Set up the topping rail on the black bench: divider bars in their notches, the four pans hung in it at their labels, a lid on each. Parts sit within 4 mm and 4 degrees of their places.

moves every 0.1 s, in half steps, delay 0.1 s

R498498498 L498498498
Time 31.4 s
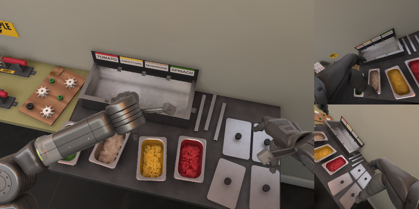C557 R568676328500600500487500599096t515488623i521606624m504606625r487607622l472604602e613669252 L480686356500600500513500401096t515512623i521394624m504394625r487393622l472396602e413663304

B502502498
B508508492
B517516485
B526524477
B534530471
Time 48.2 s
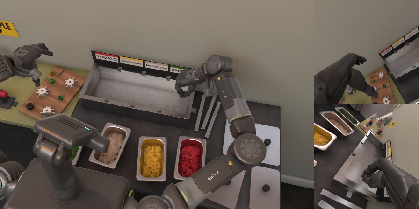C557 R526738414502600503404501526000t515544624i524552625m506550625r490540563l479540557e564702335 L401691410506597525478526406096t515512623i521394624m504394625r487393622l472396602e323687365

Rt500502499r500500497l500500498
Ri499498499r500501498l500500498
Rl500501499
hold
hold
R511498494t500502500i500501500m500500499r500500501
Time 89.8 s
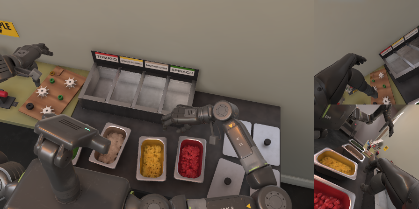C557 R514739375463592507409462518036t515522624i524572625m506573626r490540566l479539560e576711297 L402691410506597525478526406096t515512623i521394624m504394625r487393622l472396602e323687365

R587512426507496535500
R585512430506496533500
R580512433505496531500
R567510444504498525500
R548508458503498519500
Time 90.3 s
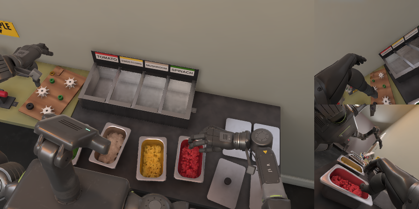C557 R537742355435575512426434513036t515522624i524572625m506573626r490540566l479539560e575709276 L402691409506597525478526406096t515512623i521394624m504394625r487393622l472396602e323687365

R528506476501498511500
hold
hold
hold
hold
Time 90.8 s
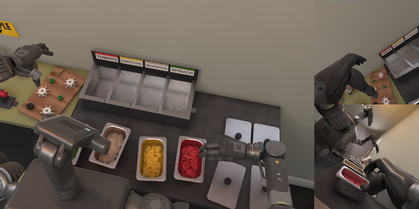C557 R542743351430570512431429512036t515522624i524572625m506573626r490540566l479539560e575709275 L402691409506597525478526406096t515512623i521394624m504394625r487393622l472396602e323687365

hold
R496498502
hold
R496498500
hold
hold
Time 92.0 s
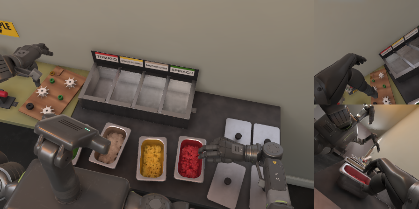C557 R542749351430571512430429512036t515522624i524572625m506573626r490540566l479539560e575710276 L402691409506597525478526406096t515512623i521394624m504394625r487393622l472396602e323687365

R489534501
R489524501
R491516500
hold
hold
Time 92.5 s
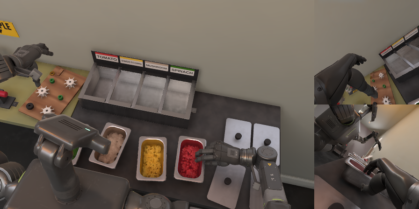C557 R540757352430571512430429512036t515522624i524572625m506573626r490540566l479539560e575711279 L402691409506597525478526406096t515512623i521394624m504394625r487393622l472396602e323687365

R499498498
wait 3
Rt500502500i500497500m500496499
Rt500504500i500495500m500494499
Rt500504500i500495500
Rt500504500i500495500m500495500
Rt500503500i500495500m500496500
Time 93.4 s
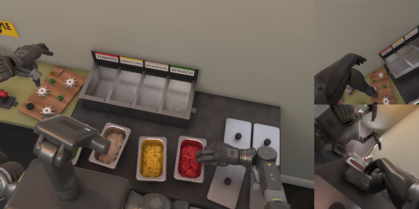C557 R540757352430571512430429512026t515525624i524567625m506567625r490540566l479539560e575711278 L402691409506597525478526406096t515512623i521394624m504394625r487393622l472396602e323687365

Rt500503500i500495500m500496500
Rt500504500i500495500m500496500
Rt500504500i500495500m500496500
Rt500504500i500494500m500496500
Rt500504500i500494500m500496500
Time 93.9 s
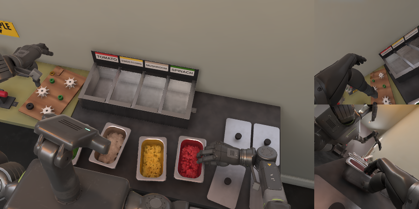C557 R540757352430571512430429512015t515530624i524560626m506561625r490540566l479539560e575711278 L402691409506597525478526406096t515512623i521394624m504394625r487393622l472396602e323687365

Rt500504500i500494500m500496500
Rt500504500i499499499m500496500
Rt500499500i499500499m500496500
Rm500496500
Rm500495500
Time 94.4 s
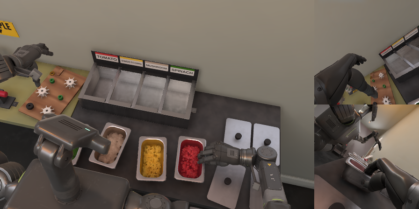C557 R540757352430571512430429512008t515533624i524556625m506555625r490540566l479539560e575711278 L402691409506597525478526406096t515512623i521394624m504394625r487393622l472396602e323687365

Rt500504499i500499500m500499499
Rt501513496i499495498m500496497r500501498l500500498
Rt502520493i498492497m499494495r500500497l501500497
Rt502520493i498491496m499491495
Rt502517494r500500497l501501497
Rt502515495m499490495r500500497
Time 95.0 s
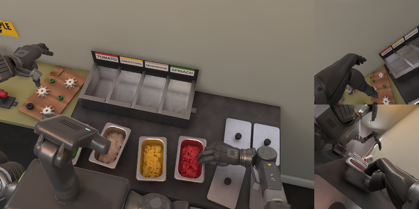C557 R540757352430571512430429512001t515538623i523555624m506554625r490540563l479539557e575711278 L402691410506597525478526406096t515512623i521394624m504394625r487393622l472396602e323687365

R498486501l500500498
R498476501r500500497l500500498
R499466498
R501458497r500501497l500501498
R501440502
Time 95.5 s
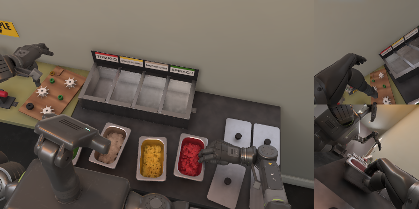C557 R540753352431571512430430512000t515538623i523554624m505553625r491540559l479540554e575710277 L402691410506597525478526406096t515512623i521394624m504394625r487393622l472396602e323687365

R495428507l500501498
R471428527501500502500r499501498l500501498
R446438547
R429446563
R427450566501502502500t501515494r500502499
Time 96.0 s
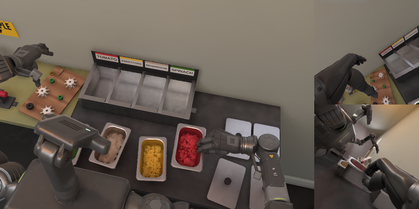C557 R535738357430571512430429512000t515538623i523554624m505553625r490542556l478542551e575710278 L402691409506597525478526406096t515512623i521394624m504394625r487393622l472396602e323687365

R423452568e507508555
R420456567
R419462568501502502500
R419472568501504502500
R418480571
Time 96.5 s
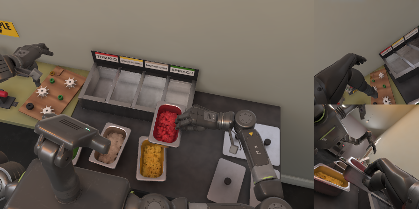C557 R516728374430571512430429512000t515538623i523554624m505552625r490543556l478542551e577712293 L402691410506597525478526406096t515512623i521394624m504394625r487393622l472396602e323687365

R418486571
R417492574
R417496574500504500500
R417498574e474500587
R416496572
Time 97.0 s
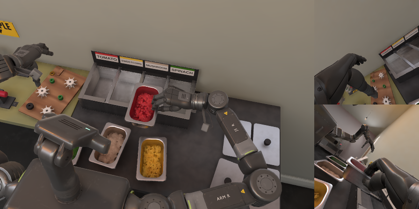C557 R495725393431571513431429514000t515538623i523554624m505552625r490543556l478542551e573715315 L402691410506597525478526406096t515512623i521394624m504394625r487393622l472396602e323687365

R418498571503504501500
R417500574
R417502574
R417504574
R419508573501504502500
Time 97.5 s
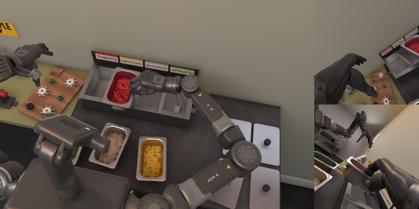C557 R474726412431571514431429515000t515538623i523554624m505552625r490543556l478542551e562715338 L401691410506597525478526406096t515512623i521394624m504394625r487393622l472396602e323687365

R418512571
R423514568
R429512563
R449508548
R466506530
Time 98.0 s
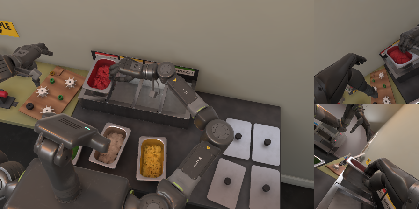C557 R452729431431571515431429516000t515538623i523554624m505552625r490543556l478542551e542717359 L401691410506597525478526406096t515512623i521394624m504394625r487393622l472396602e323687365

R485502515
Rt500515495i499492497
R504496498501502502500
hold
hold
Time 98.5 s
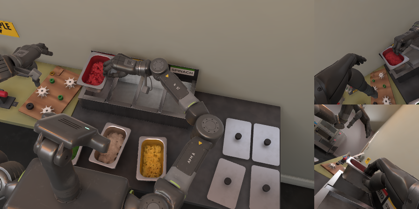C557 R448730434431571516431429516000t514538623i523554624m505552625r490543556l478542551e540717360 L401691410506597525478526406096t515512623i521394624m504394625r487393622l472396602e323687365

R504498503500500496500
R506504508500498491500
R507514510499496489500
R506526506498496492500
R504532503499498494500
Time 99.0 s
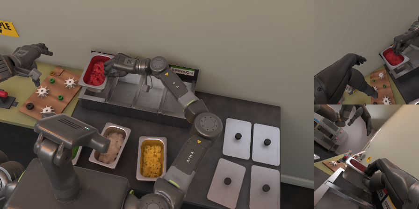C557 R449732436434574514427433516000t514538623i523553624m505553625r490543556l478542551e538715361 L401691410506597525478526406096t515512623i521394624m504394625r487393622l472396602e323687365

R502534499499500494500
R503526496498500492500
R503518496497502490500
R501510497499500489500
R499508498499500489500
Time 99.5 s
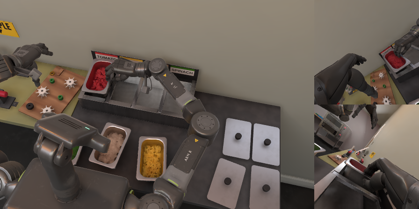C557 R450740436440579512423439517000t514538623i523553624m505553625r490543556l478542551e536716362 L401691410506597525478526406096t515512623i521394624m504394625r487393622l472396602e323687365

R499504498498500492500
R499502498498500492500
R499500498498500492500
R499500498498500492500
R501500497499500494500
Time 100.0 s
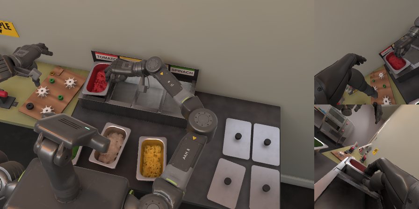C557 R449743436448585510417447518000t514538623i523553624m505553625r490543556l478542551e534712364 L401691410506597525478526406096t515512623i521394624m504394625r487393622l472396602e323687365

R501498497500500496500
R501498497501500497500
hold
R501496497500500500500
hold
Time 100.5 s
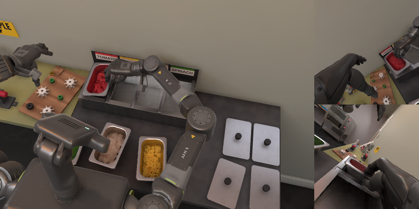C557 R449744437451587510415450518000t514538623i523553624m505553625r490543556l478542551e534710364 L401691410506597525478526406096t515512623i521394624m504394625r487393622l472396602e323687365

hold
hold
R503494496
R503494494
hold
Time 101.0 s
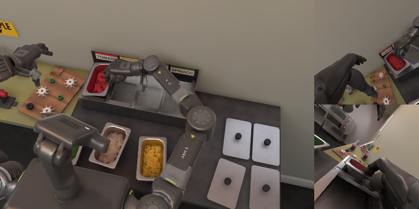C557 R449744436451587510415450518000t514538623i523553624m505553625r490543556l478542551e534710364 L401691410506597525478526406096t515512623i521394624m504394625r487393622l472396602e323687365

hold
R504494498
Rt502515494i498492496
hold
R503496496t501509497i499495498m500495497
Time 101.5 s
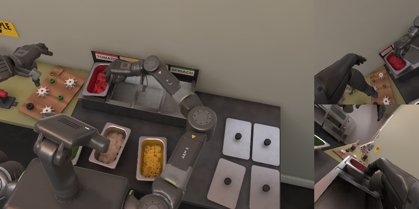C557 R450743436451587510415450518000t514538623i523553624m505552625r490543556l478542551e534710364 L401691410506597525478526406096t515512623i521394624m504394625r487393622l472396602e323687365

Rt500501500i500499500m500499500
R504494495t500499500i501501500m500501500
R505492497t500498500i500501500m500502500
R505492497t500499500i500502500
R505492497t500499500i500502500m500502500
